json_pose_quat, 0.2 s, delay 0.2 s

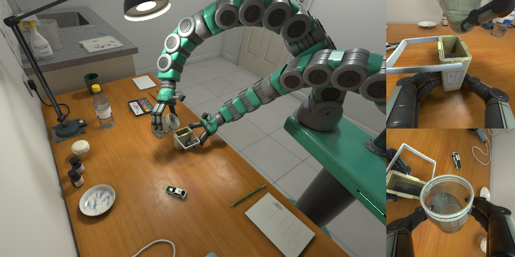R 694 -365 878, 30 57 -76, 72 39 58, 60, tips 0 -42 145, 12 34 146, -12 36 147. L 596 -359 780, 89 3 -45, 3 -100 0, 37, tips 0 30 145, 12 -26 147, -12 -23 146. Camera 825 223 1415, -29 -68 -67, -93 36 4
{"right": {"position": [0.694, -0.365, 0.878], "rotation": [0.000, 0.430, 0.834, 0.345], "gripper": 0.060, "thumb": [0.000, -0.042, 0.145], "index": [0.012, 0.034, 0.146], "middle": [-0.012, 0.036, 0.147]}, "left": {"position": [0.596, -0.359, 0.780], "rotation": [0.007, -0.853, -0.013, -0.522], "gripper": 0.037, "thumb": [0.000, 0.030, 0.145], "index": [0.012, -0.026, 0.147], "middle": [-0.012, -0.023, 0.146]}}

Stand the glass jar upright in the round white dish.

{"right": {"position": [0.735, -0.340, 0.884], "rotation": [-0.014, 0.526, 0.771, 0.359], "gripper": 0.046, "thumb": [0.000, -0.010, 0.137], "index": [0.012, 0.010, 0.140], "middle": [-0.012, 0.011, 0.141]}, "left": {"position": [0.558, -0.356, 0.783], "rotation": [-0.035, -0.859, 0.061, -0.508], "gripper": 0.067, "thumb": [0.000, 0.045, 0.145], "index": [0.012, -0.042, 0.147], "middle": [-0.012, -0.042, 0.146]}}
